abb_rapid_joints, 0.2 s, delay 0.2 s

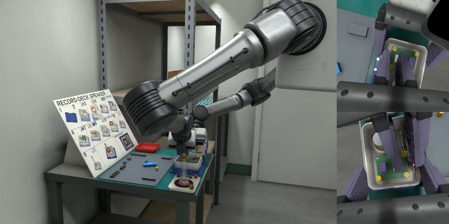R joints 49 23 -84 89 88 -51 -59, 416 37 43, -23 63 -74, 94 34 0, 87. L joints 50 43 -91 111 42 -34 14, 427 72 64, 28 -61 -74, -91 -42 0, 13. Torso joints 432. Base. Camera -149 964 410, 58 -79 -18, -81 -59 1
T_ROB_R: MoveAbsJ [48.9,23.3,-84.3,88.6,88.4,-50.9,-59.0], vmax, fine, tool0;
T_ROB_R: g_MoveTo 87.1;
T_ROB_L: MoveAbsJ [50.0,43.1,-91.2,110.8,41.6,-33.7,14.3], vmax, fine, tool0;
T_ROB_L: g_MoveTo 13.4;
Set_torso [431.7];
Set_base [0.0,0.0,0.0];

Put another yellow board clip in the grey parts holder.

T_ROB_R: MoveAbsJ [48.7,23.0,-84.5,87.9,88.1,-50.7,-59.3], vmax, fine, tool0;
T_ROB_R: g_MoveTo 81.0;
T_ROB_L: MoveAbsJ [48.9,42.5,-91.4,109.2,40.9,-32.5,13.8], vmax, fine, tool0;
Set_base [0.0,0.2,0.0];
